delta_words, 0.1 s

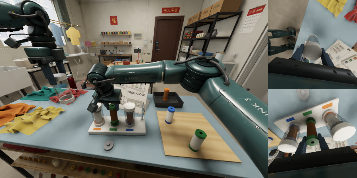R -106 292 356, 4 94 34, -99 0 11, 37. L -310 134 347, 0 100 0, -5 0 100, 55. Base. Head -5 28. Camera 432, 0 46 89, 100 0 0

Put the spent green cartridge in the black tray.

R up 49 away 1 tipaway 0 close 36 L up 1 close 10 B500500500
